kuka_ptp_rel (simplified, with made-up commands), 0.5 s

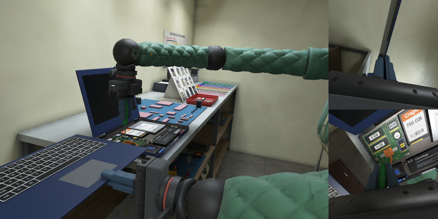R joints 90 -2 -88 70 -91 91 -93, 808 287 120, 0 -1 -100, -26 -97 1, 17. L joints 61 98 -92 123 -56 -39 48, 653 614 87, 100 0 0, 0 0 100, 3. Torso joints 593. Base. Camera 392 999 343, 35 -91 -23, -93 -37 6

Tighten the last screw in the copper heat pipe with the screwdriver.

R: PTP_REL {A1 0.06, A2 -0.43, A3 -0.56, A4 -0.46, A5 0.24, A6 -0.76, A7 -57.28}
R: GRIP(0.0)
L: GRIP(0.0)
